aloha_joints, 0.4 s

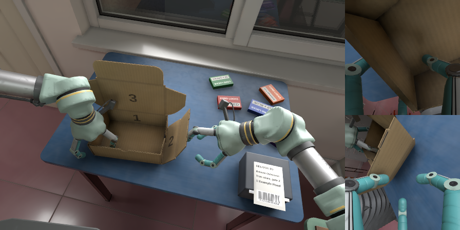R joints 66 64 -72 91 -75 77 -98, 493 -264 68, 6 76 -64, 2 -65 -76, 59, tips 0 -37 139, 33 19 139, -33 19 139. L joints 101 14 -116 95 -106 82 -39, 489 46 20, 2 6 -100, -5 -100 -6, 88, tips 0 51 146, 45 -26 147, -45 -26 146. Torso joints 202. Base. Camera 194 -214 620, 58 4 -81, 10 -99 2
[1.767, 0.236, -2.027, 1.659, -1.844, 1.431, -0.672, 0.62, 0.000, 0.051, 0.146, 0.045, -0.026, 0.147, -0.045, -0.026, 0.146, 1.157, 1.121, -1.248, 1.581, -1.314, 1.352, -1.712, 0.42, 0.000, -0.037, 0.139, 0.033, 0.019, 0.139, -0.033, 0.019, 0.139, 0.202, 0.000, 0.000, 0.000]

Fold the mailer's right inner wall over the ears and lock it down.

[1.750, 0.188, -2.069, 1.628, -1.861, 1.455, -0.664, 0.65, 0.000, 0.058, 0.148, 0.045, -0.027, 0.147, -0.046, -0.026, 0.147, 1.180, 1.059, -1.235, 1.728, -1.389, 1.206, -1.478, 0.42, 0.000, -0.037, 0.139, 0.033, 0.019, 0.139, -0.033, 0.019, 0.139, 0.201, 0.000, 0.000, 0.000]
